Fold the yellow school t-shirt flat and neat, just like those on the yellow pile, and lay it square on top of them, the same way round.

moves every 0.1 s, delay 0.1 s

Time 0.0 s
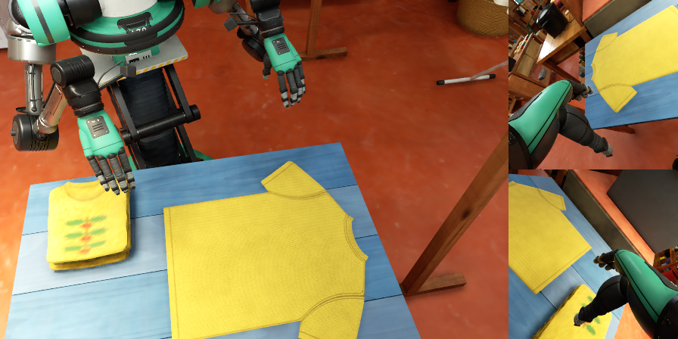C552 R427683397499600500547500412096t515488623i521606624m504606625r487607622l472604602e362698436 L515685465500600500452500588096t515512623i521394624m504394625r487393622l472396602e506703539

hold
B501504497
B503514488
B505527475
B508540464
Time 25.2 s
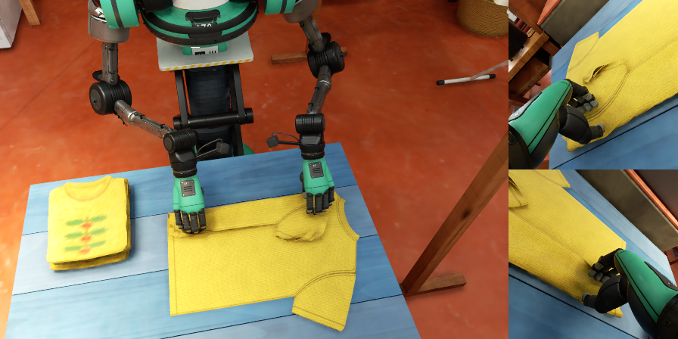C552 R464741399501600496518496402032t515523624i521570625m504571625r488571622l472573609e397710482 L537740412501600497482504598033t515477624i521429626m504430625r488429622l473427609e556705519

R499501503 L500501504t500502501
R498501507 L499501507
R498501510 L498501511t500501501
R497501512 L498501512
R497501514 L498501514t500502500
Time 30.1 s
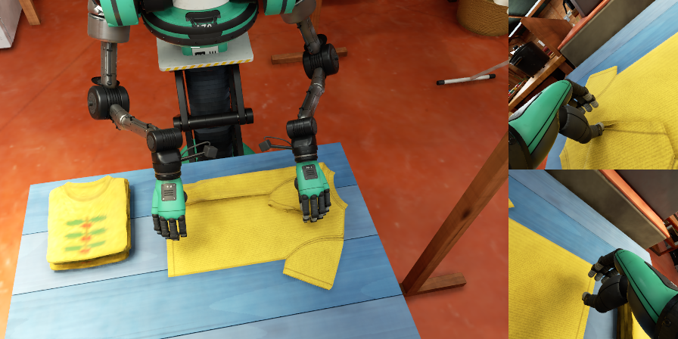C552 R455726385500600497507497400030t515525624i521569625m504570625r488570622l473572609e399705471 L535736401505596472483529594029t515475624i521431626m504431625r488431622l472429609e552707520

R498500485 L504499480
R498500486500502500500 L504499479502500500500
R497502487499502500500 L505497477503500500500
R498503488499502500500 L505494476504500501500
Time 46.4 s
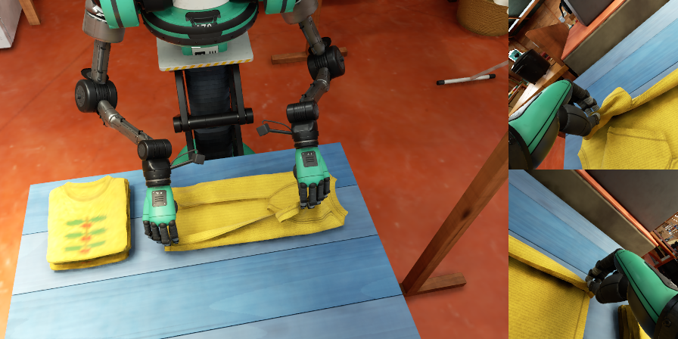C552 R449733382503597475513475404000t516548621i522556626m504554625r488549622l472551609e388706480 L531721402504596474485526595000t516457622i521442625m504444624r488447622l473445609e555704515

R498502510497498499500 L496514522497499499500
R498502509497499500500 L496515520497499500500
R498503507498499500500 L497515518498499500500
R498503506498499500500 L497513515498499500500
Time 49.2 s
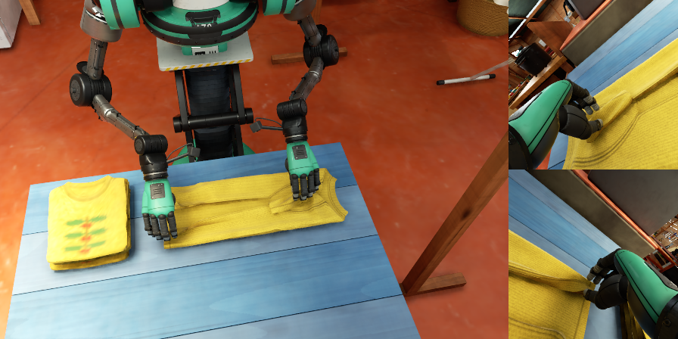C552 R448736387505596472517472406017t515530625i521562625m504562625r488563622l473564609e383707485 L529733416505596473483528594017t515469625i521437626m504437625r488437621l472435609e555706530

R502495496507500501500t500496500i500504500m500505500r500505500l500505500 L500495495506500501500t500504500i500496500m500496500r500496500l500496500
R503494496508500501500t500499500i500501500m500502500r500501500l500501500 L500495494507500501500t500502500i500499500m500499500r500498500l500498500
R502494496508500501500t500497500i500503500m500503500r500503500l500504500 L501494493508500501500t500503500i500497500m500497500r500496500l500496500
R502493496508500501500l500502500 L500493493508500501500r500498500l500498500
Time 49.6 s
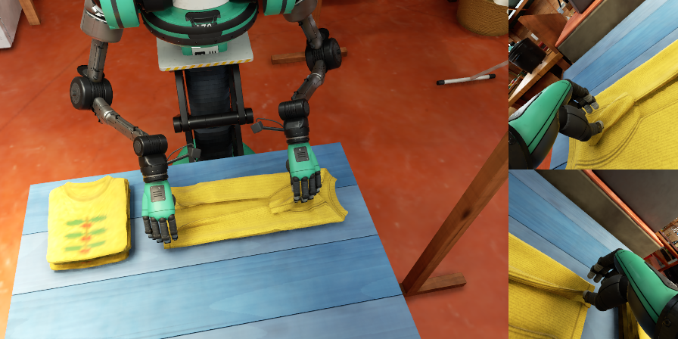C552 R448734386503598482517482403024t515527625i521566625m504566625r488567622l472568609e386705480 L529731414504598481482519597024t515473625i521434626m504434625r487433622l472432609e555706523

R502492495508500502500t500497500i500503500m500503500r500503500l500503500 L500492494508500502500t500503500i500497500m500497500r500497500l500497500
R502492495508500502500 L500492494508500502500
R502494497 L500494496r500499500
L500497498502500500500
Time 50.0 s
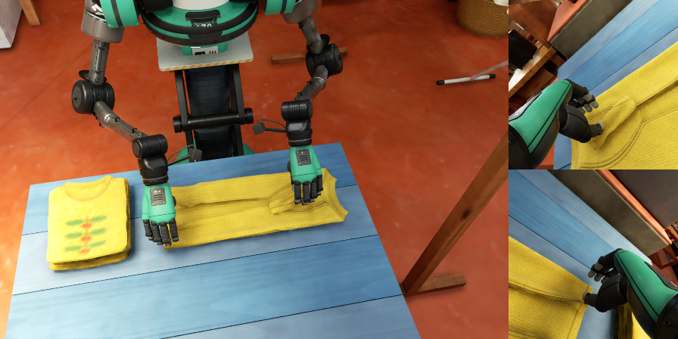C552 R449731384501600493518493402029t515525625i521569625m504569625r488570622l472571609e389703474 L529728411501600492482508598029t515475625i521431626m504431625r487430622l472428609e554705516

hold
hold
hold
R499501501504500500500e498497495 L496502495503497501500
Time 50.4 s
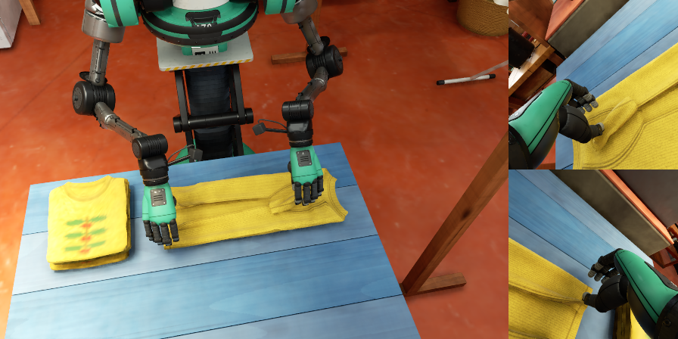C552 R449731384501600493518493402030t515524625i521569625m504569625r488570622l472571609e389703474 L529728411501600493482507598030t515476624i521431626m504431625r487430622l472428609e554705516

R498502503507500501500 L491505490507494502500
R497503503508500502500 L489506487509493502500
R498504503509500502500 L489505488509493502500
R498504504509500501500 L491505491508493502500
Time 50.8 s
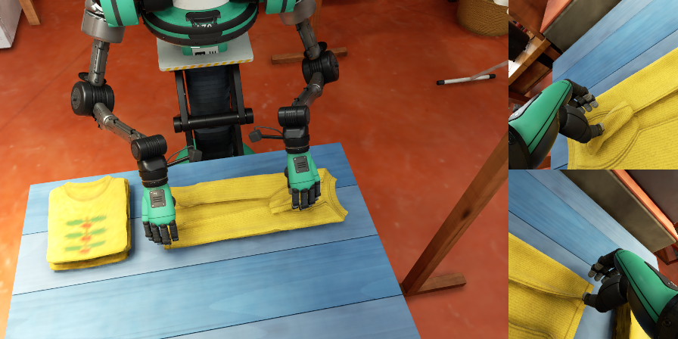C552 R448731385500600500517500402030t515524625i521569625m504569625r488570622l472571609e389702472 L526730408499600501476499597030t515476624i521431626m504431625r487430622l472428609e550706509

R498503504509500501500 L492506493508493502500
R498505505508499501500 L493507494508493502500
R498506505507499502500 L493507495507494502500
R498508506507500502500 L494508498506495502500
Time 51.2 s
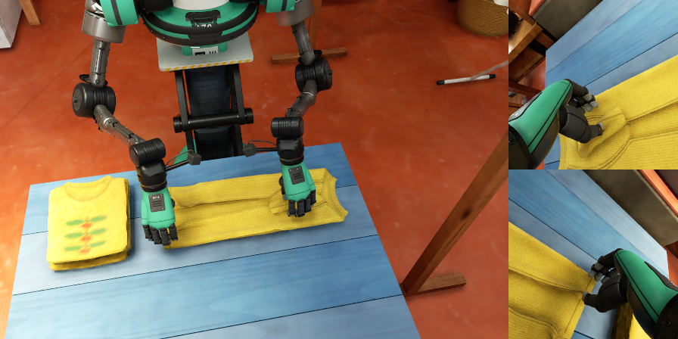C552 R447734388498599514518514403030t515524625i521569625m504569625r488570622l472571609e391701469 L522733405495599513466486593030t515476624i521431626m504431625r487430622l472428609e543705499

R499508507507500501500 L494508500506495502500
R499507508506500501500 L495506502505496502500
R499505507504500501500 L496504504504497502500
R499502508 L497501506
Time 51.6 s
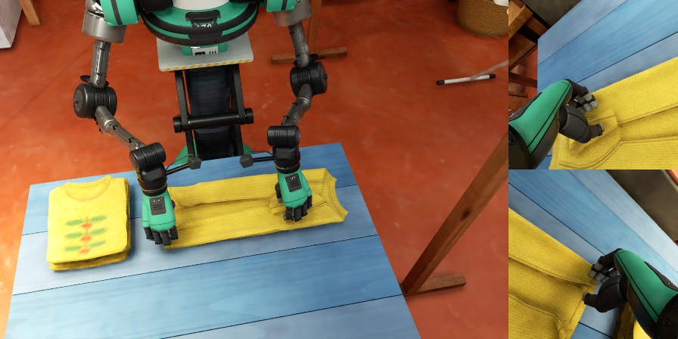C552 R447737390496598522517522404030t515524625i521569625m504569625r488570622l472571609e392701468 L520735405491598520461478589030t515476624i521431626m504431625r487430622l472428609e540705497

R499501508501500500500 L496500508
R498500508 L495499510
R498500508 L495500512
R499500509 L494500513
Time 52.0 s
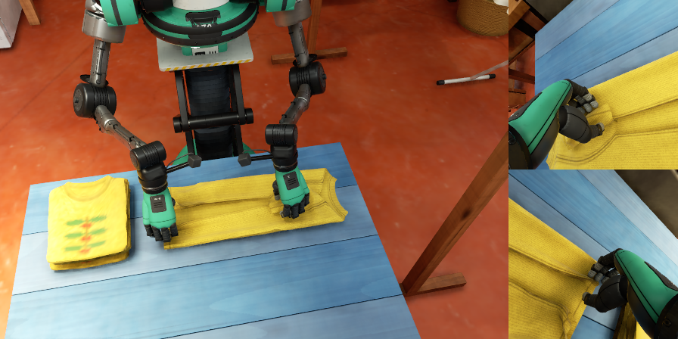C552 R446737394496597524517524404030t515524625i521569625m504569625r488570622l472571609e390702470 L518736409490597522460476589030t515476624i521431626m504431625r487430622l472428609e540706499

R499500509 L494500514
R499500508 L494500514
R498500508 L494499514
R498500509 L494499513
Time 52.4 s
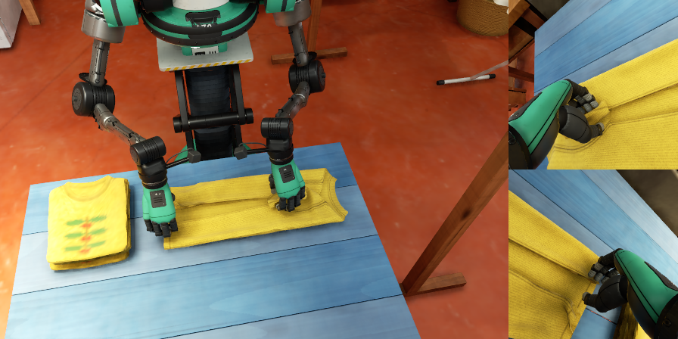C552 R446737397496597523517524404030t515524625i521569625m504569625r488570622l472571609e389703472 L516736414490597521460476589030t515476624i521431626m504431625r487430622l472428609e540708502

R498499510 L494500513
R498499510 L494500514501500500500
R498500510 L494499514
R498500510 L494499514
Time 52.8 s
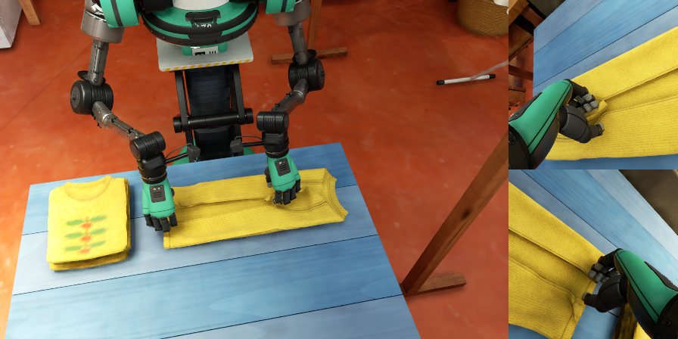C552 R445737401496597524517524404030t515524625i521569625m504569625r488570622l472571609e387704475 L513736420490597522460476588030t515476624i521431626m504431625r487430622l472428609e540709507

R498500510 L494500513
R499499510 L495500513
R499499508 L495500511
R499499507 L496499510
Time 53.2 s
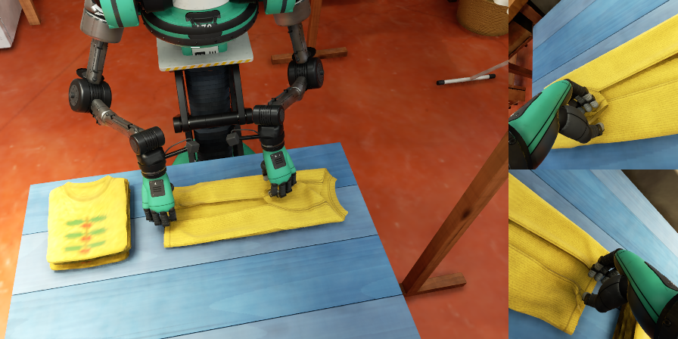C552 R444737405496597523517524404030t515524625i521569625m504569625r488570622l472571609e385704478 L511736425490597522460476588030t515476624i521431626m504431625r487430622l472428609e540710511

R498498506 L496498508
R499493505 L496494506e503499501
R499489505 L496489505
R500486504 L496485504
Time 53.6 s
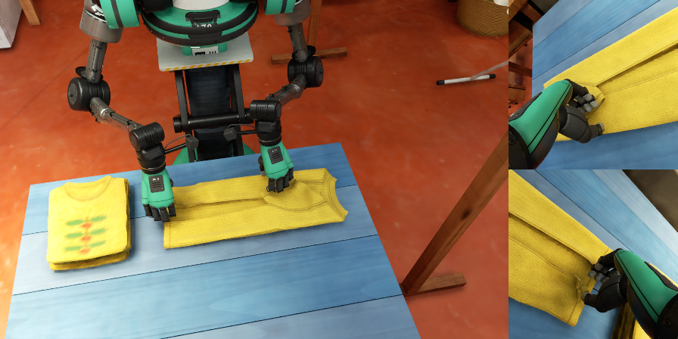C552 R444736407496597524517524404030t515524625i521569625m504569625r488570622l472571609e384704479 L509735428490597522460476588030t515476624i521431626m504431625r487430622l472428609e540710512

R500486503 L496485504
R500489501 L498489502
hold
L500499500
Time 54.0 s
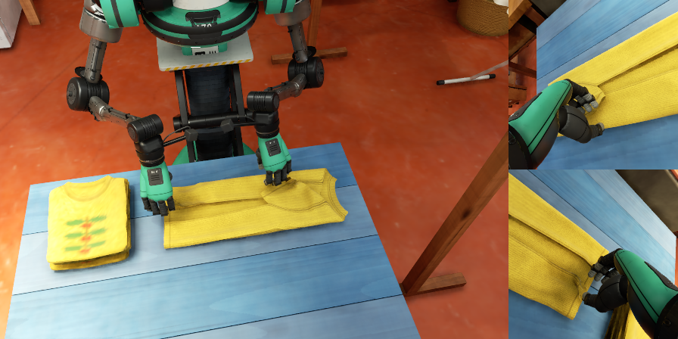C552 R444731408496597523517524404030t515524625i521569625m504569625r488570622l472571609e384704478 L508729430490597522460476588030t515476624i521431626m504431625r487430622l472428609e540710510

hold
hold
R500499502500497500500i500501500l500501500 L501498496499503500500t500501500i500499500m500499500r500499500l500499500
R499498504499494499500t500499500m500501500r500501500 L503496492499506500500t500502500i500498500m500498500l500498500
R499498505498492499500 L504495489498508500500
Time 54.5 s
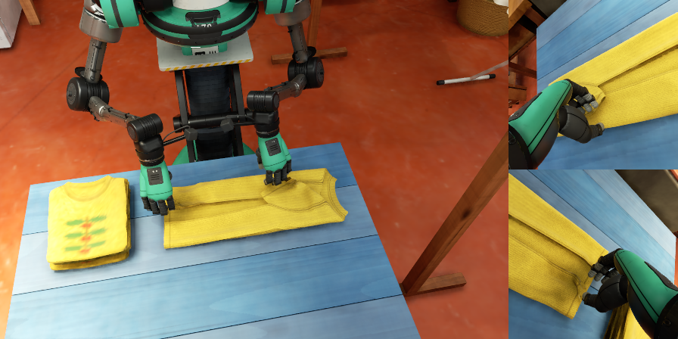C552 R444731409495597523520524405030t515524625i521569625m504569625r488570622l472572609e383703478 L508729428491597522462476590031t515476624i521430626m504430625r487430622l472428609e541710509

R499498505498491498500i500501500r500501500l500501500 L503495489498508500500t500502500i500498500m500498500r500498500l500498500
R500497505498491498500t500499500 L502495488498509500500
R499498505498490498500t500499500i500501500m500501500r500501500l500502500 L501494486498510499500t500502500i500498500m500498500r500498500l500498500
R499498506498489498500i500501500l500501500 L500493485498512499500r500498500
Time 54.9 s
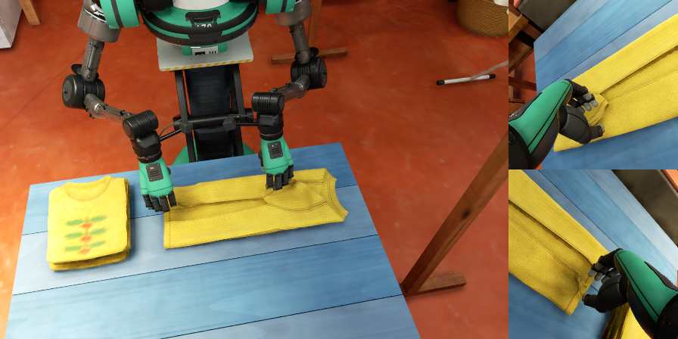C552 R443730410495598520530521407032t515524625i521570625m504570625r488571622l472573609e380703480 L509727424493598521472478593034t515478624i521428626m504428625r487428622l472426609e542708507

R499498506498488498500t500498500i500501500m500501500r500502500l500502500 L499494485498512500500t500502500i500498500l500498500
R499497506498488498500i500501500m500501500r500501500l500501500 L497494484497513500500t500502500i500498500m500498500r500498500l500498500
R500497506498487498500i500502500m500502500r500501500l500501500 L496495483497513500500
R500498507497486498500m500501500r500501500l500501500 L494495483497514500500t501503500i500498500m500497500r500497500l500498500
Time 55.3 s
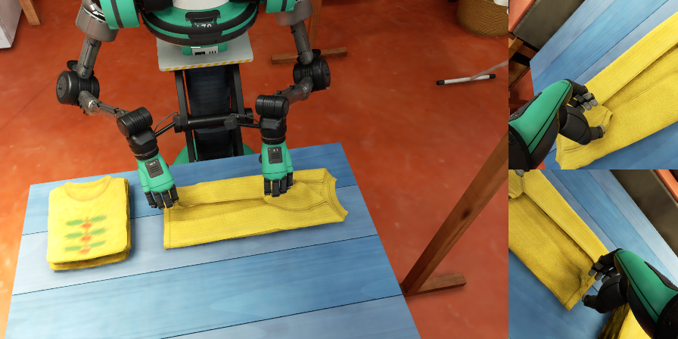C552 R443729413494599516547517414035t514522625i521572625m504572626r488572622l472574609e375701482 L509724417498598518490482598039t514480624i521426626m504426626r487426622l472423609e544706501

R500499507497486498500t501498500m500502500r500502500l500502500 L493496483497514500500r500498500
R499499507497486497500i500501500m500501500 L490498484496515500500i500498500r500498500l500498500
R500498506498485497500i500501500m500502500 L488499484496516501500
R500499506498484497500t500499500m500501500 L484499482497516501500t500501500
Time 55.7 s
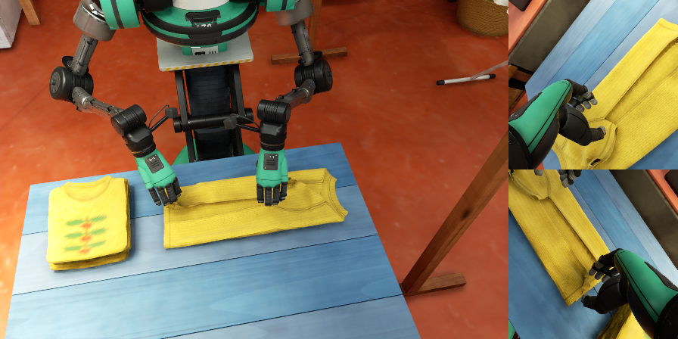C552 R443729415495599511564512424038t515520625i521573625m504574626r487574622l472576609e370699484 L506723410502599514511486598043t515482624i521424626m504424626r487423622l472421609e544704497

R500499506497484498500t500498500i500502500m500501500r500501500l500501500 L481499480497517501500
R500499506497484497500 L476500478496518502500
R500499506497484497500t500498500i500502500m500502500r500502500l500502500 L472500478496518502500
R501499505497484497500 L469500478497518502500
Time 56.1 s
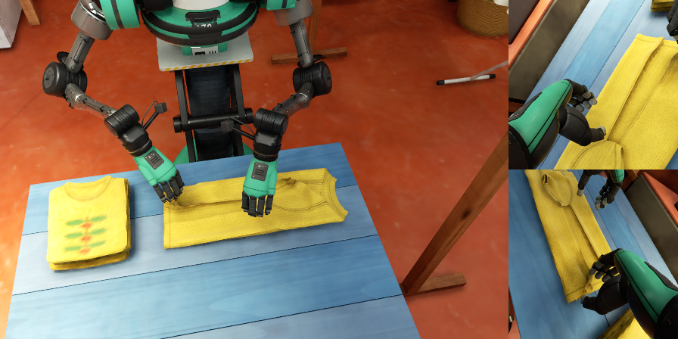C552 R443728417496600507578507438041t515519625i521575625m504575626r487575622l472577609e367697485 L499723403503599510532490594044t515483624i521423626m504424626r487423622l472421609e542701491

R501500505497483497500t500498500i500501500r500502500l500502500 L468499478497518502500
R501500504497483497500 L468500479496518502500e492485477
R501500504497484497500 L468500481496518502500e499480476
R502500504498487498500 L469501485497516502500e498480477
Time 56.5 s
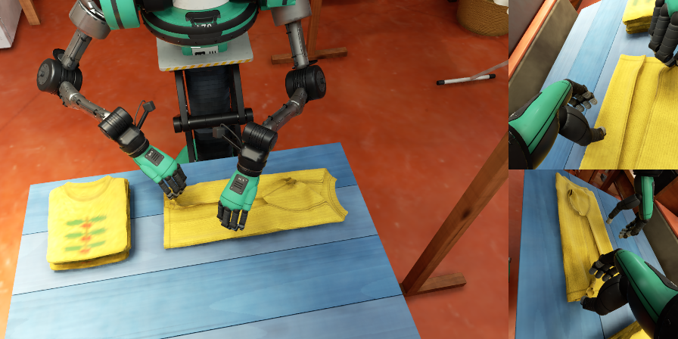C552 R444728419499600501592501461044t515517625i521576625m504576626r487577622l472579610e364695485 L485723392503600504557495582044t515483624i521423626m504424626r487423622l472421609e537694480

R503501503499489498500 L467502489498515502500e489485482
R503502503500490498500 L464503492498514503500
R503503503500491499500 L463504495498514503500
R502505503500491499500 L465506497498513502500
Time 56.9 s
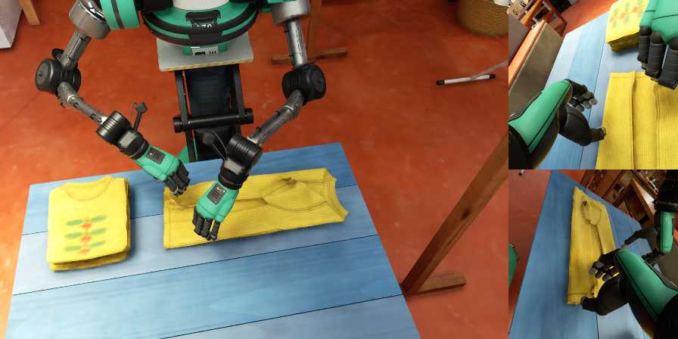C552 R445729420501600500597499475045t515517625i521576625m504576626r487577622l472579610e364695484 L473724388501600502572498570045t515483624i521423626m504424626r487423622l472421609e533690474

R503505503500491499500 L468507498498512502500
R502506502500492499500 L472507499498512502500
R502505501499493499500 L477507500498512502500
R501505501500495499500 L483507500499509502500
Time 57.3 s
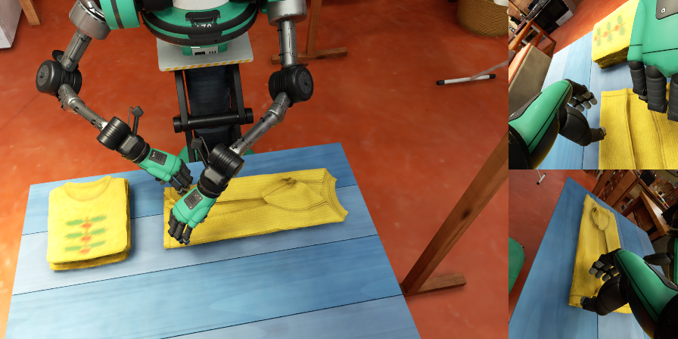C552 R446731421503600500599497488045t515517625i521576625m504576626r487577622l472579610e365695483 L458727387498600499584502554044t515483624i521423626m504424626r487423622l472421609e522687470

R501505501500497499500 L487507499499506501500e493494495
R501505501 L490507499499504501500e496493495
R502505501 L493508499500503500500e496494496
R501504500 L494508499500502500500e496495497
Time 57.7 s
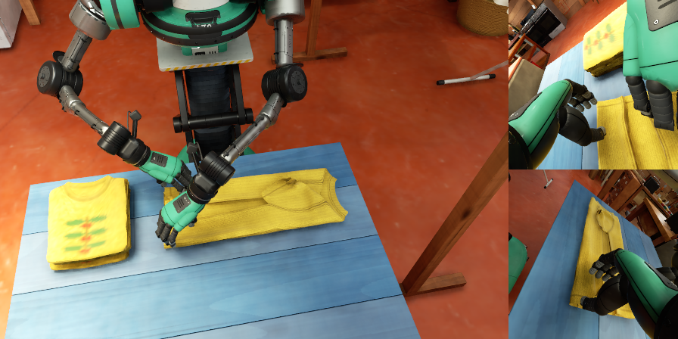C552 R446733422504600500600496492045t515517625i521576625m504576626r487577622l472579610e366695483 L453730386497600498589503546044t515483624i521423626m504424626r487423622l472421609e520684468

R501505500 L495509500500502500500e497496497
R500504500 L497508500500502500500e498496498
R500504500 L498506500500502500500e498496498
L499503500e500498499
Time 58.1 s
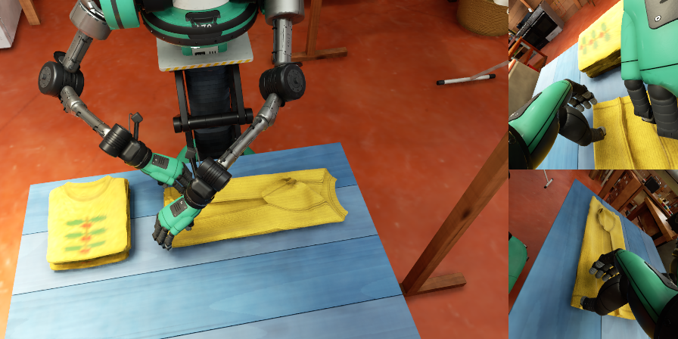C552 R447735422504600500600496492045t515517625i521576625m504576626r487577622l472579610e366696483 L451734386497600499590503544044t515483624i521423626m504424626r487423622l472421609e519683467

hold
hold
hold
L500500500
hold
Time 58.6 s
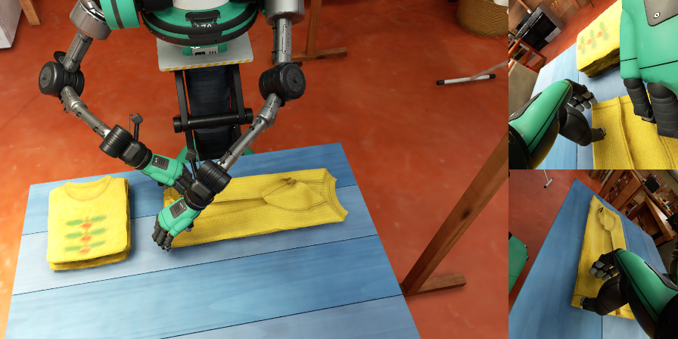C552 R446736421504600500600496492045t515517625i521576625m504576626r487577622l472579610e366696483 L451735386497600499590503543044t515483624i521423626m504424626r487423622l472421609e519683466

R501502500 L500502500
R501505501 L500504500e501498499
R501507501 L500506500e502497498
R501508501 L500507500e502497498
R501509501 L500508500e500499499
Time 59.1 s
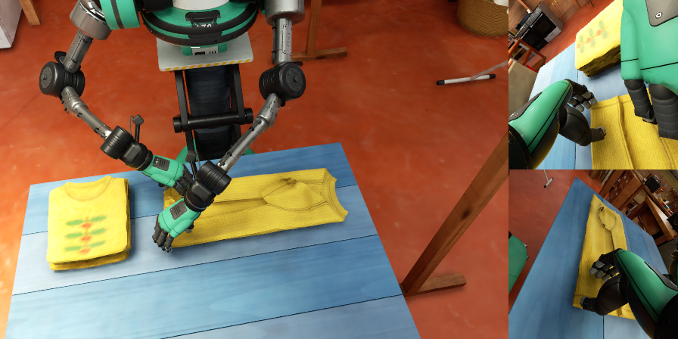C552 R447738422504600500600496492045t515517625i521576625m504576626r487577622l472579610e367697484 L451736386497600499590503543045t515483624i521423626m504424626r487423622l472421609e519682466

R501509501 L500508500e499498499
R501507501 L500507500e500498499
R501505500 L500505500e500498499
R501504500 Le500499500
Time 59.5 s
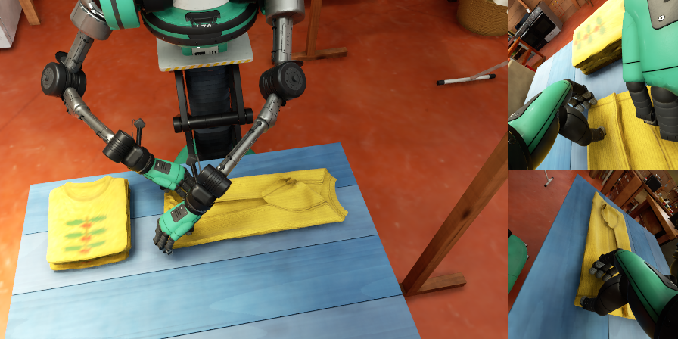C552 R447741422504600500600496492045t515517625i521576625m504576626r487577622l472579610e367697484 L451739386497600499590503543045t515483624i521423626m504424626r487423622l472421609e519681465

R501502500m500501500
Ri500501500
hold
Rt501501500
Rt501504500i500498500m500499500r500495500l501495500 L501502501t500497500i500502500m500501500r500505500l500505500
R502502500t501510499i500495500m500497500r500494500l501494500 L502502501t500492499i500505499m501503499r500507500l500507500
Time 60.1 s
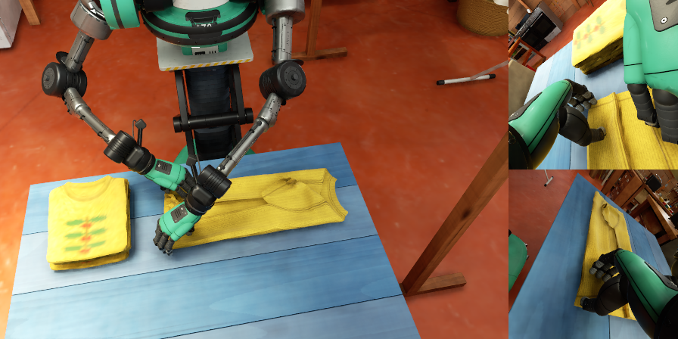C552 R447741422503600500600496492046t515516625i521577625m504576625r487577622l472579610e368697484 L451739386497600498590503543045t515483624i521423626m504424625r487423622l472421609e519681465

R503502500t501517497i499491499m500496499 L503502502t501485498i500508499m501504499e506500500
R503502500t502521496i499489498m500494499r500496500l500496500 L504502502t502479496i500511498m500506499r500504500e507500500
R502501500t501517496i500490498m500494499r500496500l500496500 L505502502t502482496i500510498m500506499r500503500l501503500
R502501499t501511497i500492498m500494499r500495500l500495500 L504502502t501487496i500509498m500506499r500504500l500504500
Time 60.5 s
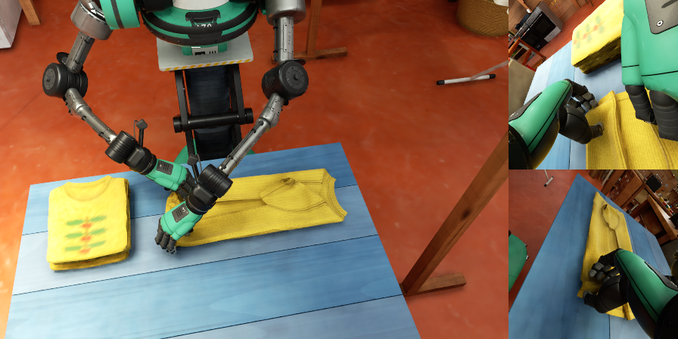C552 R448742422504600500600496492020t516534622i520567624m504571624r487570622l473572610e368698484 L452740387497600498590503543022t516468622i521432624m504429624r487430622l472428609e521681465

R502500499t500507498i500494499m500494499r500494500l500495500 L503501502t500492498i500507499m500506499r500505500l500505500
R503500500t500503500m500495500l500495500 L504501502t500496499r500505500l500505500
R503500500t500504500i500496500m500496500r500496500 L504501502t500496499i500505499m500504500r500504500
R503500500m500496500r500497500l500497500 L504501502t500496499i500505499m500503500r500503500l500504500
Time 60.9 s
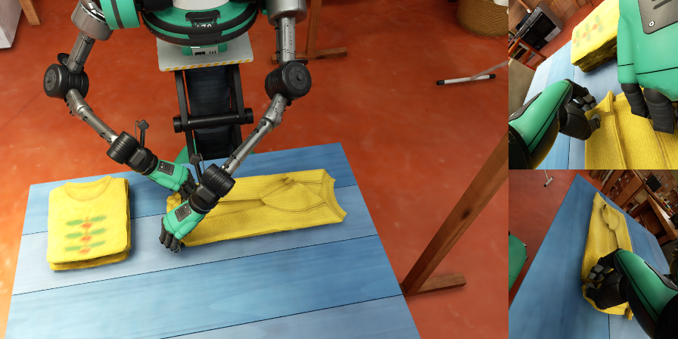C552 R449742422504600500600496492007t517541620i521561623m504565624r487565622l473567610e369698484 L453740387497600498590503543008t516460620i521438623m504435623r487435622l472433609e522681466

R503501500t500506498i500495499m500496499r500496500l500496500 L504501502t500495499i500505499m500503500r500503500
R503501500m500496500r500496500 L504501502t501494499i500506499m500503500l500503500
R503500500t500507498i500495499m500496500l500497500 L504501501t501494498m500503500r500503500l500502500
R503500500i500495499r500498500 L504501501t501494498i499507499m500503500l500502500
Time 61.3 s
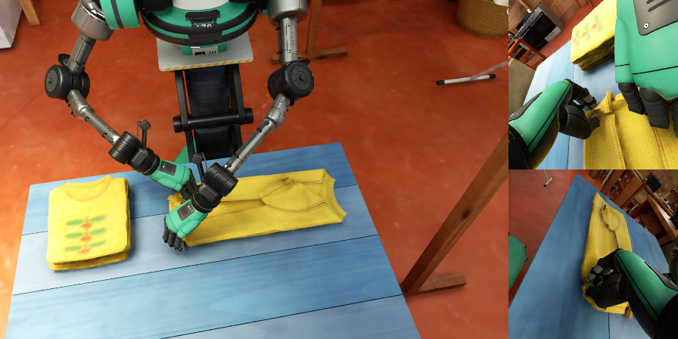C552 R450742422504600500600496492003t516542620i521559623m504562623r487561622l473562610e370698483 L455740388497600498590503543005t516458620i521439624m504438624r487439622l472437609e524682466

R503500499t501508498i500494499m500497500r500498500l500498500 L504501501t501493498m500504500r500502500l500502500
R502501499t501508497m500497499r500497500l500497500 L503501501i499507498m500504499r500502500l500502500
Rt501509497i500493498m500496499 L502501501t501491497i500508498m500504499r500502500l500502500
Rr500497500l500497500 Lm500504499r500502500l500502500
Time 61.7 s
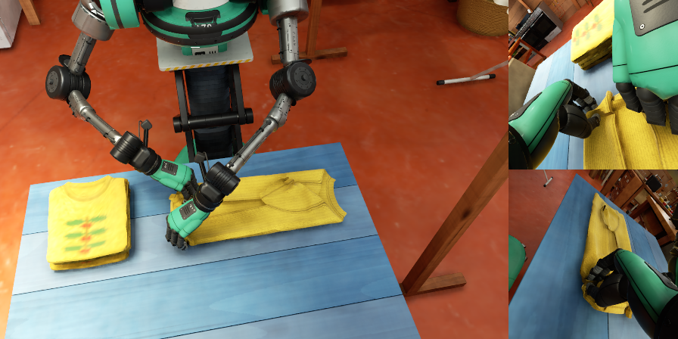C552 R451742422504600500600496492001t516542621i521558624m504559624r487558622l472560610e370699483 L456740388497600498590503543003t516459621i520440624m504440624r487441622l472439609e526682467

Li500509498r500502500
Rt501508497 Lt501490497m500504499l500502500
Rt501510497i499493498m500497500 Lr500502500
Rt501510496i499492498 Lt501489496i499509497m500505499l500502500
Rt501511496r500499500l500499500 Lt501488496i499510497r500502500
R500501500t501512495i499491497m501496498r500498500l500498500
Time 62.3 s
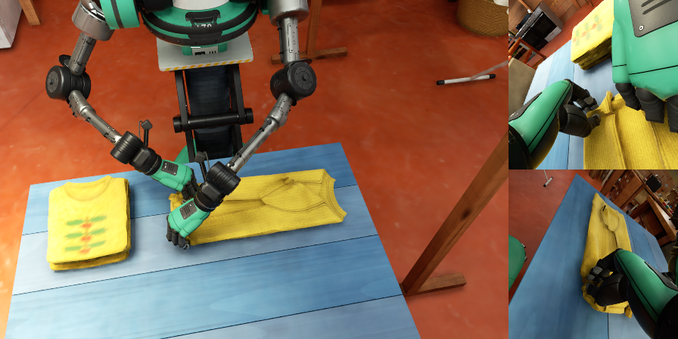C552 R452741422504600500600496492000t516542622i521557625m504557624r487555622l472556610e370699483 L456739388497600498590504543002t516459622i520441625m503441625r487446622l472443609e526682467

Lm501505498l501501500
Lt501487495i500511496m501506498r500501500l501502500
Ri500491497m500496499 Lr500501500
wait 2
Ri499491497r500499499
hold
Rt501513495l500499500
Rr500499500
R500501500i500490497m500496499
R501497500 L502498501500500500500
R502493500500500501500r500499500 L503493501
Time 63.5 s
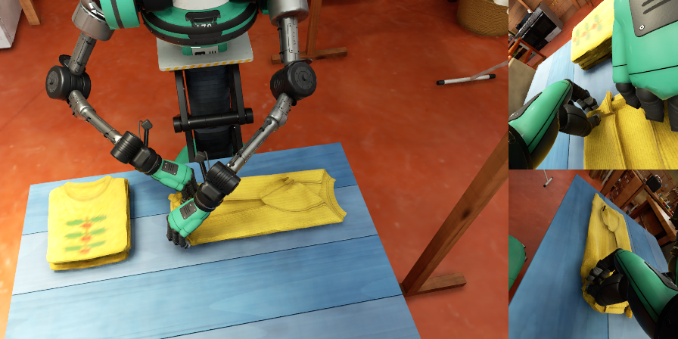C552 R452741422504600500600496492000t516542622i521556625m504556625r487553622l472554610e370699483 L456739388497600498590504543002t516459622i521441625m504441625r487447622l473445609e526682467

R504488500t501514494i499490496m500495498r500499500l500499500 L505489500500500501500
R506485501r500499500 L506485500r500501500
R508483502 L507483501i499511496m500506497
R509482502500500501500t501514495 L509481502499500501500
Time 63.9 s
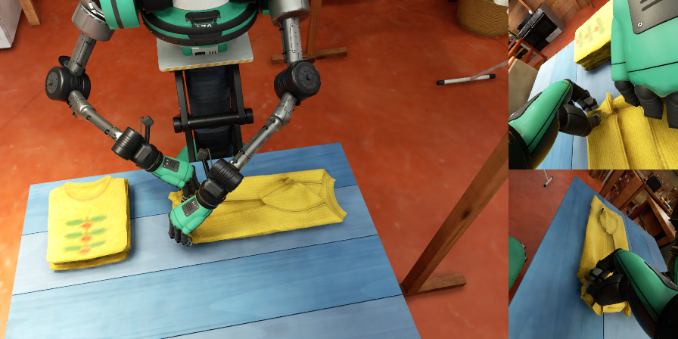C552 R453737422503600500600497492000t516542622i521556625m504555625r487552622l472553610e371698481 L458735389496600498590504543002t516459622i521441625m504441626r487447622l473445609e530682467

R512480503 L512480502
R515479503 L516479502500500501500
R518478504i499489496r500499500 L518477503500500501500
R520476504501500501500l500499500 L520476503
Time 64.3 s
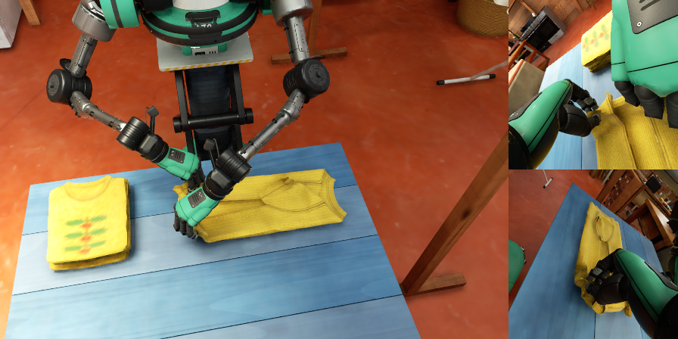C552 R458730423502600500600498492000t516543623i521557625m504555625r487551622l472553610e373698478 L462728389495600497590506543002t516459622i520441625m504442625r487448622l473445609e535681468

R521476504t502514494m501495498 L521477503500500501500
R522476504500500501500 L522476503500500502500
R521477505 L522476504e521492504
R521476505500500501500 L522476504500501501500
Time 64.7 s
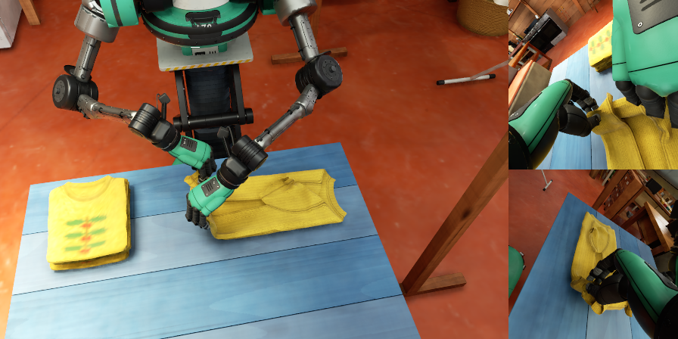C552 R466720424501600500600499491000t515543623i520557625m504555625r487551622l472552610e379698472 L471718391493600497590508543002t516459622i520441625m504442625r487448622l473445609e543680470

R522477504 L522477503500501501500
R522478504500499501500 L522478503500500501500
R522480504 L522480503500500501500
R521481504500500501500 L521481503499500502500
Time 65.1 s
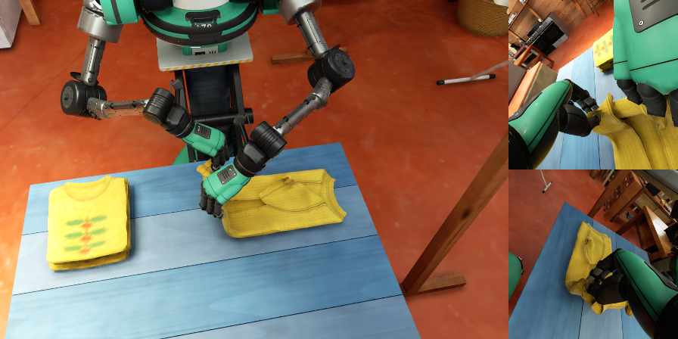C552 R476710426499600500600501492000t515543623i520557625m504555625r487551622l472552610e389697464 L480708392492600496590509543002t516459622i520441625m504442625r487448622l473445609e553676472

R521484504 L521485504
R520486504 L521487504500500501500
R519489504500500501500 L520489503500500501500
R518490503 L519490503
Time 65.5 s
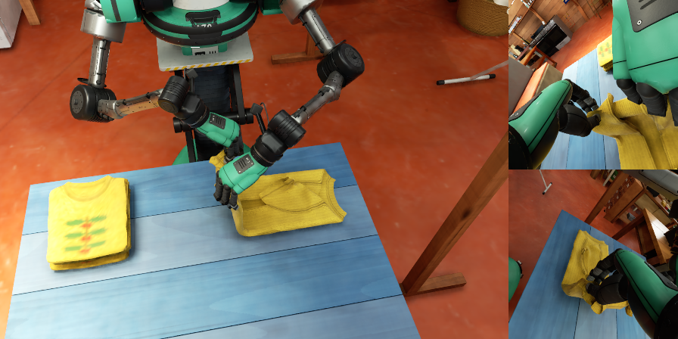C552 R483704428498600500600502492000t515543623i520557625m504555625r487551622l472552610e395696460 L488702394490599495590511542002t516459622i520441625m504442625r487448622l473445609e557675475

R518492503 L518492503500500501500
R517493503 L516493503
R515494503500500501500 L515495502500500501500
R514495503 L514496502
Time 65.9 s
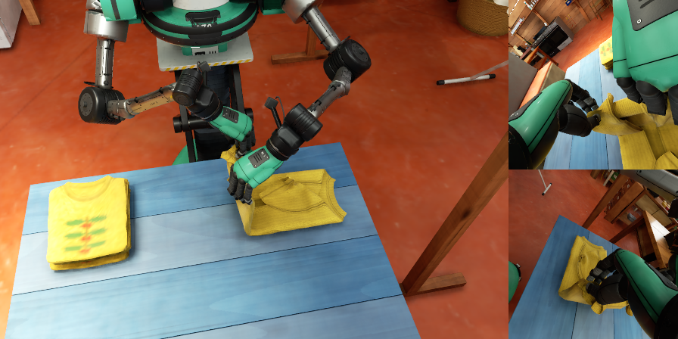C552 R491701429498600500600502492000t515543623i520557625m504555625r487551622l472552610e401694457 L495699395488599494590513542002t516459622i520441625m504442625r487448622l473445609e561674477

R512496503 L513496502
R511497503 L510496502
L506498501
hold
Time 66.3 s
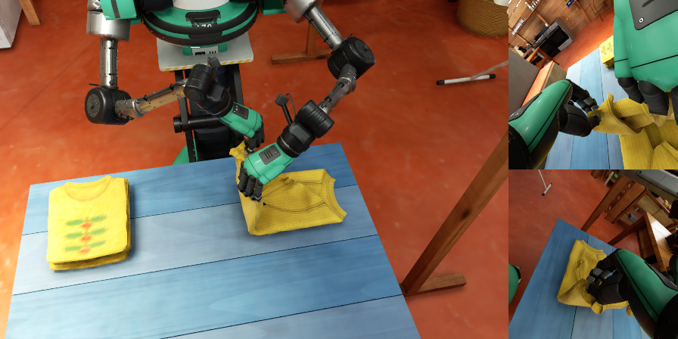C552 R496699430497600500600504492000t515543623i520557625m504555625r487551622l472552610e407693455 L501697396488599494590513542002t516459622i520441625m504442625r487448622l473445609e564674479

R500500500 L500500500
hold
hold
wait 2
R504500501 L504500501499500501500
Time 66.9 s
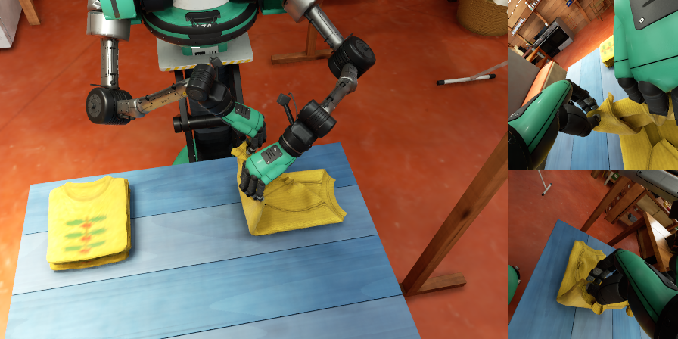C552 R496699430497600500600503492000t515543623i520557625m504555625r487551622l472552610e407693455 L501698396488599494590513542002t516459622i520441625m504442625r487448622l473445609e564674479

R508501502500500501500 L508501502
R512502503 L512502502
R513502503500500501500e507495495 L514503502500500501500
R514504503500500501500e505491492 L516504502500500502500
